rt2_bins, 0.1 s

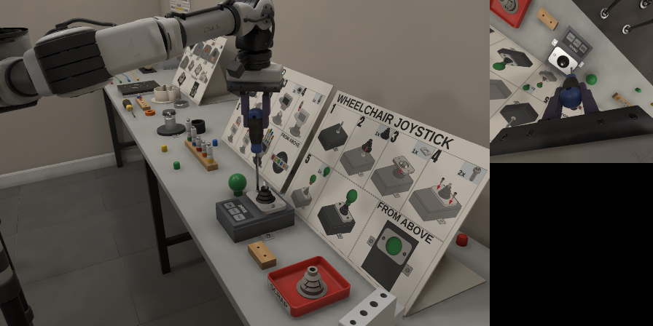R 666 -292 231, 0 0 -100, -67 74 1, 31. Base. Camera 172 -988 541, 50 75 -43, 82 -57 -4

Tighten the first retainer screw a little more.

0 128 128 128 128 128 110 203 128 128 128
